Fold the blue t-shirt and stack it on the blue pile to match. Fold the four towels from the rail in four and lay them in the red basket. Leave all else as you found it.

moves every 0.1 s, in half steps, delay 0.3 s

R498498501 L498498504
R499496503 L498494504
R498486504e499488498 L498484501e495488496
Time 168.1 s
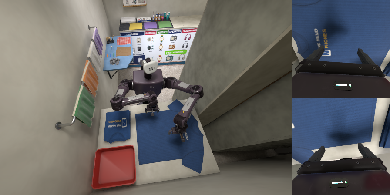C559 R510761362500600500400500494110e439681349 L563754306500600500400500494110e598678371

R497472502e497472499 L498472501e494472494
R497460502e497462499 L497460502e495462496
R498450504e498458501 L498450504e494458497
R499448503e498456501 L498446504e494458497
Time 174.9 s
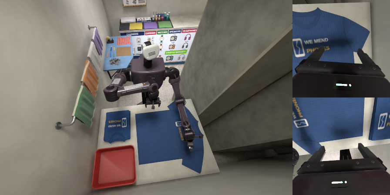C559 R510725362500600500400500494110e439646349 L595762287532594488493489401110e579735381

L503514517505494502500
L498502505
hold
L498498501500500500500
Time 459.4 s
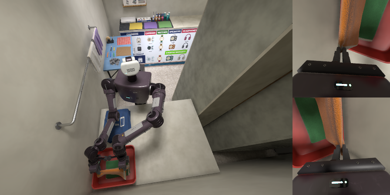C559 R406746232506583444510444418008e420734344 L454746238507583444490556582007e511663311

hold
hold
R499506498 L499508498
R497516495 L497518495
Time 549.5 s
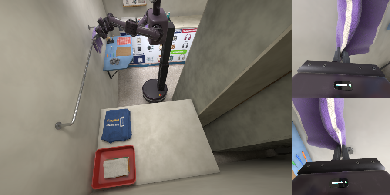C559 R353656574412547490453412494005e454689623 L359656529413547490547588505006e468608480

R498502501500500500505
hold
hold
hold
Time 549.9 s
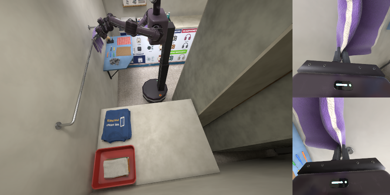C559 R353656574412547490453412494005e454689623 L359656529413548490547588505006e468608480

R498502501500500500505
hold
hold
hold
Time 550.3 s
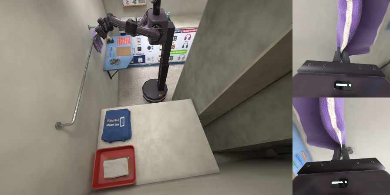C559 R353656574412547490454412494006e454689623 L359656529413548490547588505006e468608480

hold
hold
hold
hold
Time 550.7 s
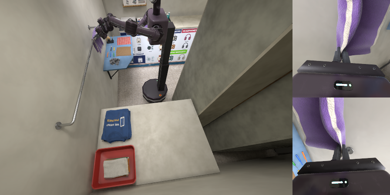C559 R353656574412547490454411494006e454689623 L359656529413548490547588505006e468608480

hold
hold
hold
hold
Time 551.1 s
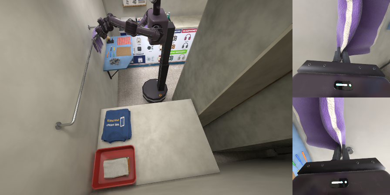C559 R353656574412547490454411494006e454689623 L359656529413548490547588505006e468608480

hold
hold
hold
hold
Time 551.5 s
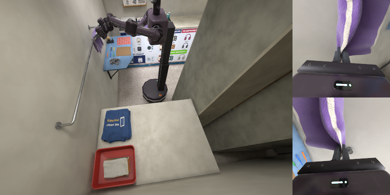C559 R353656574412547490454411494006e454689623 L359656529413548490547588505006e468608480

hold
hold
hold
hold
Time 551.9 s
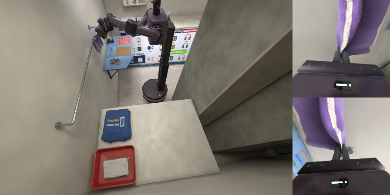C559 R353656574412547490454411494006e454689623 L359656529413548490547588505006e468608480

hold
hold
R504498502499500498490 L500496500499500503490
R508496502 L507494501
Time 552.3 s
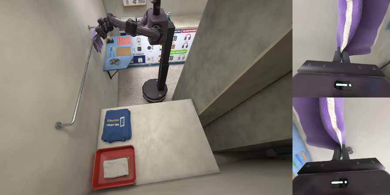C559 R353656574412547490454411494006e454689623 L359656529413548490547588505006e468608480

R511492503500500500500 L512490500
R516488505 L514486501
R520486503 L520486503
R522486502 L523486503
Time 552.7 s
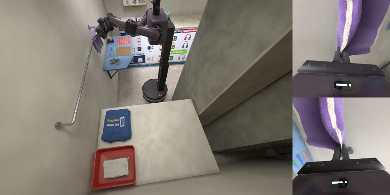C559 R354656574413547490453412495006e454689623 L359656529412547490547588505006e468608479

R527486503 L527486503
R531486506 L530486504
R535488505 L535486505
R538490506 L538488506
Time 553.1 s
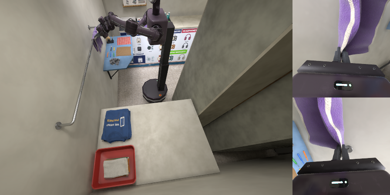C559 R357653575412547490453412495005e454689625 L362654529412547490546588505005e470607478

R540490505 L542488506e513488495
R542490506 L545488507
R547492506 L547492506
R548496507 L550496506
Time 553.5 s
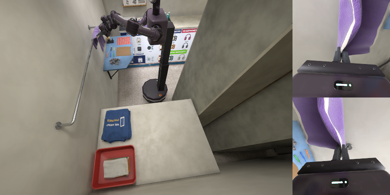C559 R365651576412547490453412495005e455690627 L370651530412547490546588505005e472605476

R552500507 L554502506501500497500
R557504507501500497500 L559506508
R559510508 L562510508501500497500e510490497
R561516507501500497500 L562516508e514480504
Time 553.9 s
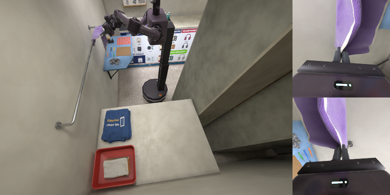C559 R375650577412547490453412495005e456691632 L381650531412547490547588505005e476603474

R557520507501500497500 L558520509500500496500e510484506
R550522506500500496500e512506525 L548524507
R535526505502500495500 L530528504500500496500
R522532502502502495500 L514536501501500493500
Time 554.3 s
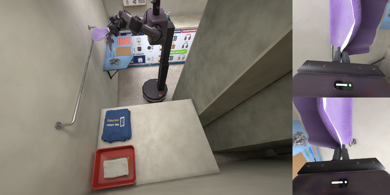C559 R388653578413548490452412494005e458692638 L394653533413548490548587506005e479600473

R514542501501502493500 L507546501501502493500
R512550500501502493500 L506556499501504493500
R513556499501502493500 L509560500502504492500
R512556500501502490500 L509560500501502490500e486524496
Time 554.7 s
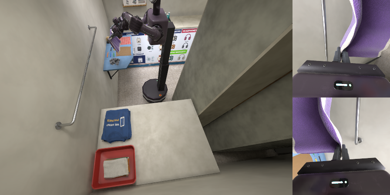C559 R394658579414551491449414494005e461693644 L399659534415552490551586506005e478600473

R509556500501502490500 L507556501500502491500e486520499
R507556501501504493500 L503552501501504493500e487524493
R503550501501506493500 L497548499502506495500e493526488
R499548498501506493500 L492544498500508496500
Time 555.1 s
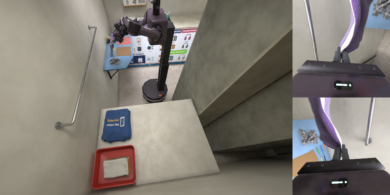C559 R396672579418557493443418495005e466696648 L400674533418557493557582505005e475605472

R497544495500506496500 L488542495500508496500
R495540496500508496500 L484538495502506495500
R492538498500508496500 L480534497502506495500
R492534498500506496500 L480532497500508496500
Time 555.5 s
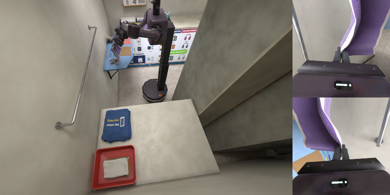C559 R396684579421561496439421497005e468697652 L398684533421561497561580502005e474610470

R492532498500506496500 L480528497500506496500
R494528497500504496500 L483522498501504497500
R497514499 L491514500499504498500
hold
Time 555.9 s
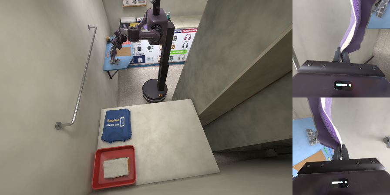C559 R393692578423563501437423500005e467695653 L393693532423564501564577500005e473616468

R503498501500502500500
hold
hold
L503498501
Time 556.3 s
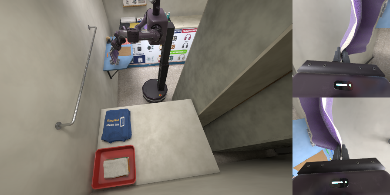C559 R392695578423564502436423501005e467696652 L391695532423564502564577498005e472618467

hold
R505498502 L505496502
hold
R505498502
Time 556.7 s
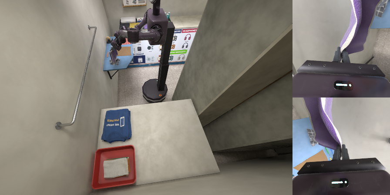C559 R392695578423564502436423501005e467695652 L391695532423564502564577498005e472618467

hold
hold
hold
hold
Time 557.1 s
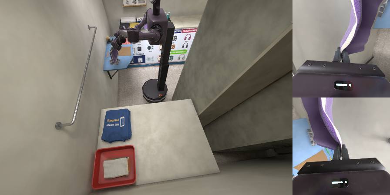C559 R393695578423564502436423501005e467695653 L392695532423564502564577498005e472618467

hold
hold
hold
hold
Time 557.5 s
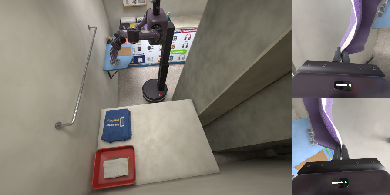C559 R393695578423564502436423501005e467695653 L391695532423564502564577498005e472618467

hold
hold
B502502505
B506505515
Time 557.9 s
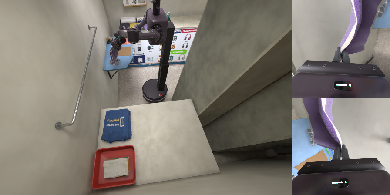C559 R393695578423564502436423501005e467695653 L391695532423564502564577498005e472618467

B510509526
B513513536
B517517545
B520520553
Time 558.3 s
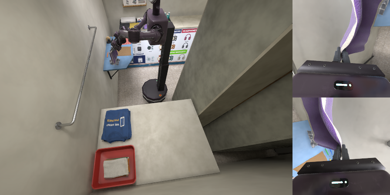C559 R391695573423564500436423500005e464695650 L392694527423564499564577500005e473618465

L505498497 B522523561
B524526567
B526528572
B527528574
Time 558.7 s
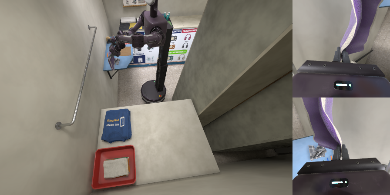C559 R386695542424564489436424490005e448695631 L393695496424564488564576509005e482618449

B527529577
B528529577
L505498502501498502500 B528529576
B527528574
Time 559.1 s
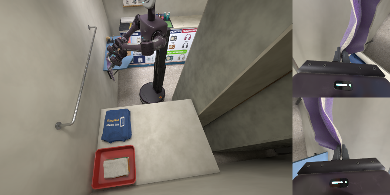C559 R387695495429565472440424476005e428695597 L404695452429565472560576523005e501618427

B525527570
B523525565
B521522558
B518518550
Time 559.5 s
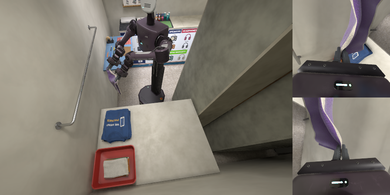C559 R399695447437565456447424463005e415695556 L426695410437564456552577537005e526618408

B515515542
B512512532
B508508522
B504504511
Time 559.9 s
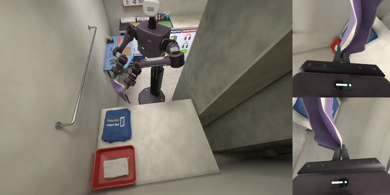C559 R416695415446565446454424454005e412695523 L449695382446564446545577546005e549618397

B503501505
B505498507
R499498503500498500500 B510496515
L499500498 B516495524
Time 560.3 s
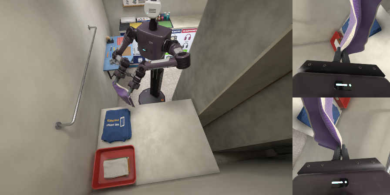C559 R422695405449565443457424452005e413695510 L457695374449564443542577548005e558618395

B522495533
B526494540
B531493546
B535491552
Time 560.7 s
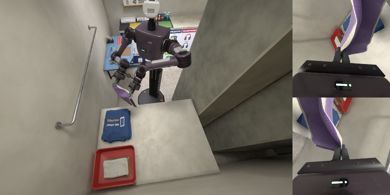C559 R424695397453564440460424449005e410696503 L460694369452564440540577550005e560618394

B538491558
B540490563
B544490567
B546490570
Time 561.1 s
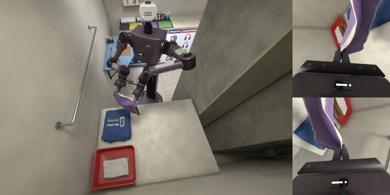C559 R432695373462565434468424444005e403696478 L472695350462564433532577556005e566618391

B547490572
B548489573
B548489573
B548489572
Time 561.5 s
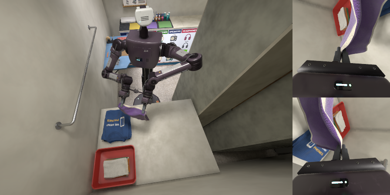C559 R448695343477565427481424438005e398696440 L492695329477564427519577561005e576618389

B546490570
B544490568
B542490564
B539491560
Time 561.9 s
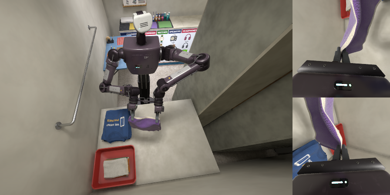C559 R473695315494565424495424436005e402696399 L519695312494564424505577564005e587618389

B536492554
B532492548
B527493542
B522494535
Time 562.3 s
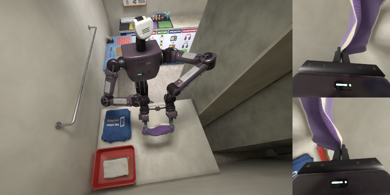C559 R499695297509565424508424436005e413696364 L545695302509564424493577564005e597618391

B517495527
B512496519
B507498511
hold
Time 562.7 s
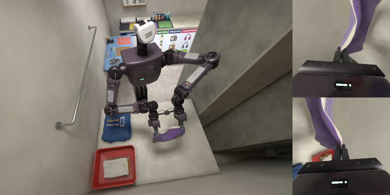C559 R515695288517565426515424437005e425696342 L560695299517564425485577563005e603618394

hold
hold
hold
hold
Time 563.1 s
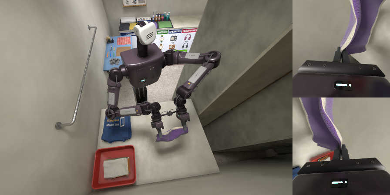C559 R521695286520565426517424438005e428696336 L565695298520564426483577562005e604618395

hold
hold
R498500504 L498500504
R498508504e504514502 L498508504e499512498
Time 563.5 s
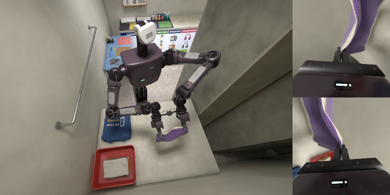C559 R521695286520565426517424438005e428696336 L565695299520564426483577562005e604618394

R498522504e505528502 L498520504e499526498
R499534503e505540502 L499532503e499538498
R501542502e504544502 L500542500e501544497
R499550503e499544503 L500550500e500548496
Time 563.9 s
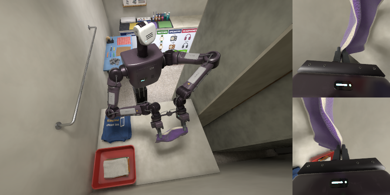C559 R521697286520565426517424438005e428697336 L565697299520564426483577562005e604619394

R499548503e499544503 L498548504e500548496
R497540502e504544502 L498542504e501544497
R498538504e505544502 L498538504e499542498
R499538503e505544502 L498538504e499544498
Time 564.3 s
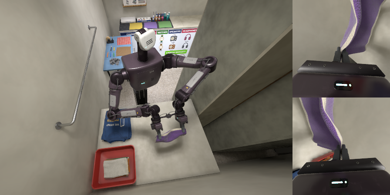C559 R521707286520565426517424438005e428705336 L566707298520564426483577562005e604628394

R499538503e505544502 L497538502e499544498
R499540503e504546502 L498540501e499544498
R499540503e504546502 L499538503e499544498
R498540501e504544502 L499540503e499544498
